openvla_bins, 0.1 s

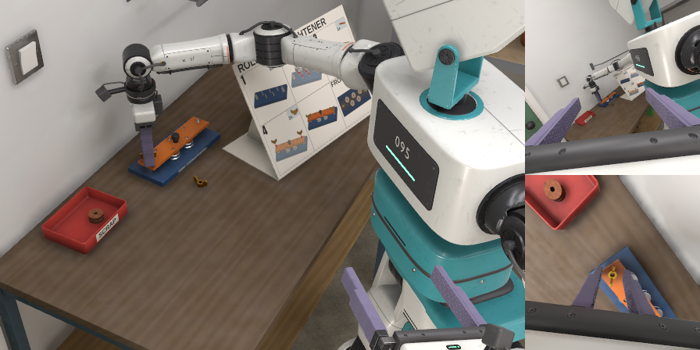R -274 -48 1784, 0 77 63, -22 -62 75, 41. L 182 141 1019, -27 -55 79, 94 2 34, 128. Base. Camera 1157, 0 -78 -63

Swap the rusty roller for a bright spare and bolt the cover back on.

128 128 128 128 128 128 96 128 128 128 128 128 128 255 128 128 128
